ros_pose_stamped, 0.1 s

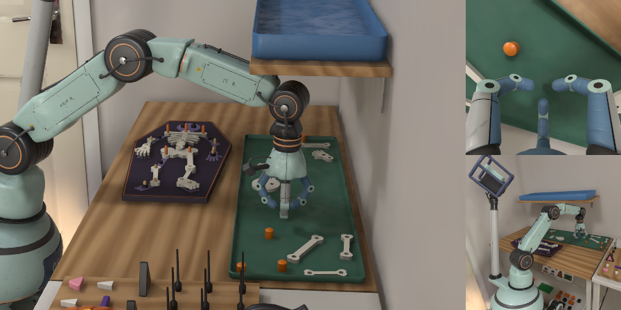R 602 -132 32, -2 1 -100, 1 100 0, 32, tips 0 -24 133, 21 12 133, -21 12 133. Base. Camera 565 -1535 745, -5 92 -38, 100 5 1
pose: {position: {x: 0.6020, y: -0.1320, z: 0.0322}, orientation: {x: -0.003, y: -1.000, z: -0.002, w: 0.008}}
gripper: {position: 0.0322}
thumb: {thumb_x: 0.0000, thumb_y: -0.0244, thumb_z: 0.1329}
index: {index_x: 0.0207, index_y: 0.0120, index_z: 0.1326}
middle: {middle_x: -0.0209, middle_y: 0.0119, middle_z: 0.1327}
base: {forward: 0.0000, left: 0.0000, turn_left: 0.000}

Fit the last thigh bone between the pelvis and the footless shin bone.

pose: {position: {x: 0.6353, y: -0.1512, z: 0.0322}, orientation: {x: -0.020, y: -1.000, z: -0.003, w: 0.000}}
thumb: {thumb_x: 0.0000, thumb_y: -0.0244, thumb_z: 0.1330}
index: {index_x: 0.0208, index_y: 0.0119, index_z: 0.1327}
middle: {middle_x: -0.0208, middle_y: 0.0119, middle_z: 0.1328}
base: {forward: -0.0001, left: 0.0002, turn_left: 0.000}
